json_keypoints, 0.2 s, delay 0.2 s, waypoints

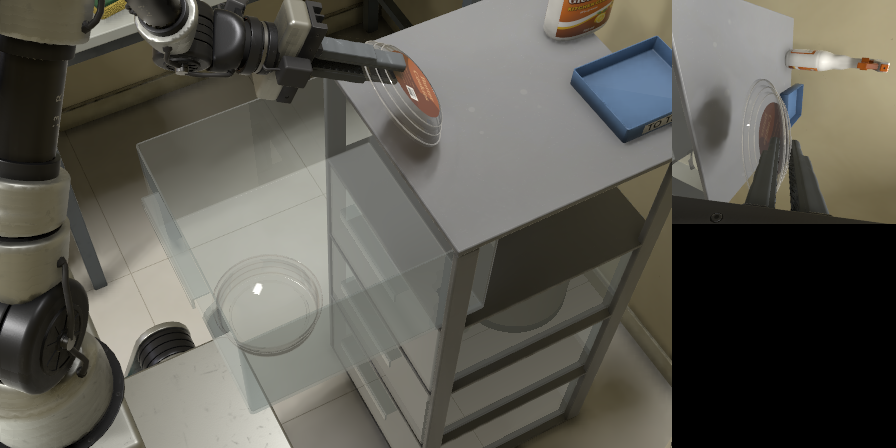R 550 213 355, 89 -25 -39, 37 -11 92, 12. Camera 87 -554 1269, 26 52 -81, 89 -46 -1
{"arm": {"points": [443.8, 243.8, 401.2, 544.3, 215.1, 340.1, 556.2, 211.5, 369.9]}}

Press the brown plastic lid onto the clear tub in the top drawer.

{"arm": {"points": [417.5, 276.4, 407.1, 500.7, 217.4, 342.3, 510.3, 209.9, 367.7]}}
